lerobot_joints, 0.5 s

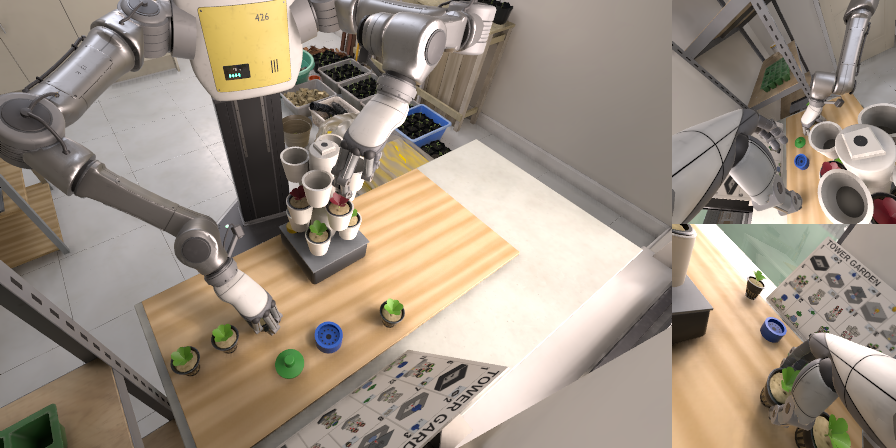R joints 75 53 -101 96 46 -28 58, 714 -165 56, 0 0 -100, 85 53 0, 42, tips 13 19 134, 25 77 136, 6 77 136, -11 43 71. L joints 83 54 -58 106 90 -66 13, 661 70 358, -1 0 -100, -53 85 0, 74, tips 11 -5 134, 26 -96 135, 7 -96 135, -11 -43 71. Torso joints 699. Camera 1094 -166 795, -59 27 -76, 38 92 3
{"right_j1.pos": 74.9, "right_j2.pos": 53.0, "right_j3.pos": -101.3, "right_j4.pos": 96.3, "right_j5.pos": 45.7, "right_j6.pos": -27.9, "right_j7.pos": 57.7, "right_grip.pos": 41, "right_thumb_x.pos": 13.3, "right_thumb_y.pos": 18.6, "right_thumb_z.pos": 134.1, "right_index_x.pos": 25.4, "right_index_y.pos": 77.3, "right_index_z.pos": 135.7, "right_middle_x.pos": 6.5, "right_middle_y.pos": 76.8, "right_middle_z.pos": 135.8, "right_ring_x.pos": -10.8, "right_ring_y.pos": 43.0, "right_ring_z.pos": 71.2, "left_j1.pos": 82.6, "left_j2.pos": 54.0, "left_j3.pos": -57.9, "left_j4.pos": 106.1, "left_j5.pos": 90.2, "left_j6.pos": -65.9, "left_j7.pos": 13.4, "left_grip.pos": 72, "left_thumb_x.pos": 11.2, "left_thumb_y.pos": -5.4, "left_thumb_z.pos": 133.8, "left_index_x.pos": 25.9, "left_index_y.pos": -96.2, "left_index_z.pos": 135.3, "left_middle_x.pos": 6.6, "left_middle_y.pos": -95.8, "left_middle_z.pos": 135.1, "left_ring_x.pos": -10.7, "left_ring_y.pos": -43.3, "left_ring_z.pos": 70.8, "t1.pos": 698.9}

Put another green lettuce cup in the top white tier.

{"right_j1.pos": 75.1, "right_j2.pos": 53.3, "right_j3.pos": -101.2, "right_j4.pos": 96.7, "right_j5.pos": 45.7, "right_j6.pos": -28.2, "right_j7.pos": 57.8, "right_grip.pos": 24, "right_thumb_x.pos": 14.4, "right_thumb_y.pos": 32.0, "right_thumb_z.pos": 132.2, "right_index_x.pos": 24.7, "right_index_y.pos": 71.8, "right_index_z.pos": 133.8, "right_middle_x.pos": 6.5, "right_middle_y.pos": 69.6, "right_middle_z.pos": 133.4, "right_ring_x.pos": -10.8, "right_ring_y.pos": 43.0, "right_ring_z.pos": 68.2, "left_j1.pos": 78.8, "left_j2.pos": 46.1, "left_j3.pos": -59.7, "left_j4.pos": 85.1, "left_j5.pos": 90.1, "left_j6.pos": -62.6, "left_j7.pos": -4.2, "left_grip.pos": 72, "left_thumb_x.pos": 11.0, "left_thumb_y.pos": -5.0, "left_thumb_z.pos": 133.8, "left_index_x.pos": 25.8, "left_index_y.pos": -96.4, "left_index_z.pos": 135.3, "left_middle_x.pos": 6.5, "left_middle_y.pos": -95.7, "left_middle_z.pos": 135.0, "left_ring_x.pos": -10.8, "left_ring_y.pos": -43.0, "left_ring_z.pos": 71.1, "t1.pos": 700.8}
